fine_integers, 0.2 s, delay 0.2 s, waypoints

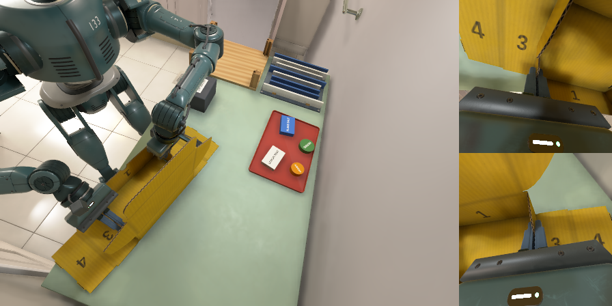R 558 -215 901, 73 18 -66, 24 -97 0, 2. L 457 8 908, -17 -4 -98, 21 -98 0, 2. Base. Camera 804 -179 1554, -28 44 -85, 72 68 12
55828,-21489,90053,-27554,-3335,-12373,190,45690,755,90813,30908,3337,-2718,191,0,0,0

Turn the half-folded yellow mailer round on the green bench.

55980,-21592,89917,-27579,-3296,-12491,0,45690,755,90813,30979,3366,-2729,1091,-25,-34,1
